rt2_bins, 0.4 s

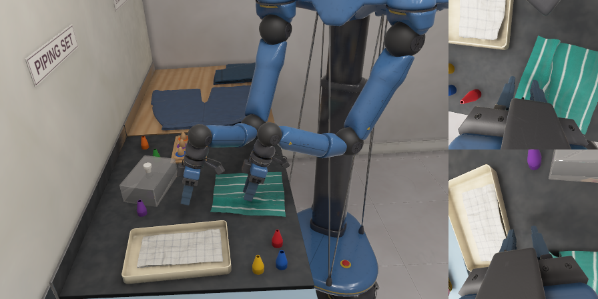R 600 -311 891, 30 -16 -94, -84 -52 -17, 34. L 491 -134 890, 24 -24 -94, -86 -50 -9, 34. Base. Camera 1372 336 1692, -72 -45 -53, -49 87 -6

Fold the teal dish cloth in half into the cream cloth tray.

0 57 146 119 121 149 119 162 59 149 120 130 142 118 162 128 128 128
